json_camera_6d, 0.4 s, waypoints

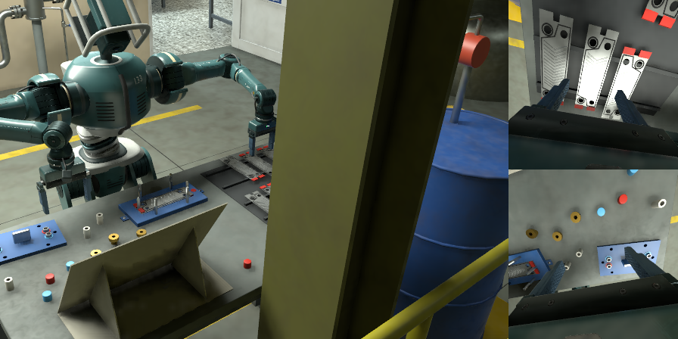R -522 91 1521, -5 87 50, -77 28 -57, 110. L 28 -78 2062, -7 86 51, -76 28 -58, 85. Base. Camera 1041, 6 -86 -50
{"right": {"position": [-0.522, 0.091, 1.521], "rotation": [0.633, 0.415, -0.653, -0.772, 0.281, -0.570], "gripper": 0.110}, "left": {"position": [0.028, -0.078, 2.062], "rotation": [0.644, 0.425, -0.637, -0.762, 0.284, -0.581], "gripper": 0.085}, "base": [0.000, 0.000, 0.000]}

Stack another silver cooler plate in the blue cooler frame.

{"right": {"position": [-0.522, 0.092, 1.521], "rotation": [0.633, 0.415, -0.653, -0.772, 0.281, -0.570], "gripper": 0.110}, "left": {"position": [0.027, -0.075, 2.063], "rotation": [0.644, 0.423, -0.637, -0.762, 0.287, -0.580], "gripper": 0.084}, "base": [0.000, 0.000, 0.000]}
